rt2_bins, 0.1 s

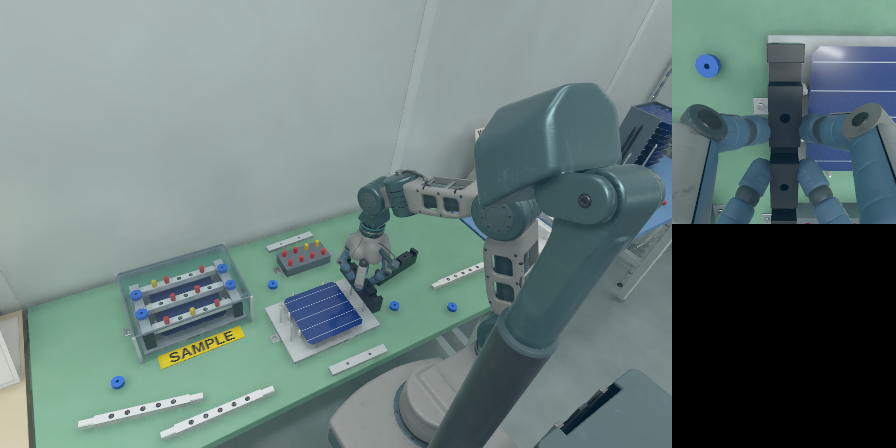R 416 -66 115, 0 0 -100, 72 69 0, 33, tips 0 -25 157, 27 0 158, 0 27 157, -26 0 156. Base. Camera -150 453 921, 62 -45 -64, -52 -85 10

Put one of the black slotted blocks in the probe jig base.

0 128 128 124 128 128 128 226 128 128 128 128 128 128 128 128 128 128 128 128 128 128 128
